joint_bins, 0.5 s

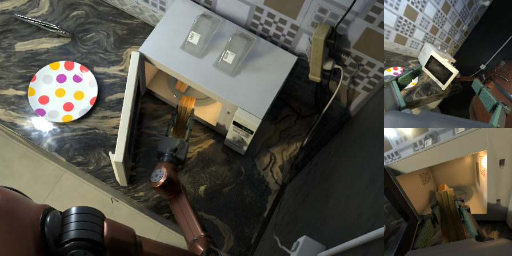R joints -29 47 -11 96 -74 -39 -50, 411 -611 138, 85 -50 -18, -50 -86 0, 36. L joints 10 30 -6 106 -67 75 -50, 427 81 388, 2 -100 -7, -95 -4 32, 138. Torso joints 606. Camera -191 -361 1601, 34 -16 -92, -28 -96 7

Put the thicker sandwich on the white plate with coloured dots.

102 150 140 200 194 111 74 64 128 128 128 128 128 128 128 255 128
